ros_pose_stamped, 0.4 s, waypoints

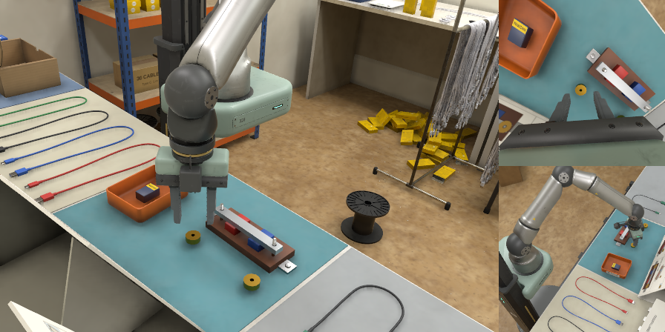R 415 -405 861, 1 0 -100, 70 71 1, 44. Base. Camera 896 -790 1337, -58 62 -52, 71 71 5
pose: {position: {x: 0.4145, y: -0.4051, z: 0.8609}, orientation: {x: 0.381, y: 0.925, z: 0.003, w: 0.003}}
gripper: {position: 0.0440}
base: {forward: 0.0000, left: 0.0000, turn_left: 0.000}

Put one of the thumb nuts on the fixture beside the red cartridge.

pose: {position: {x: 0.4130, y: -0.4064, z: 0.8503}, orientation: {x: 0.262, y: 0.965, z: -0.001, w: 0.002}}
base: {forward: 0.0000, left: -0.0001, turn_left: 0.000}
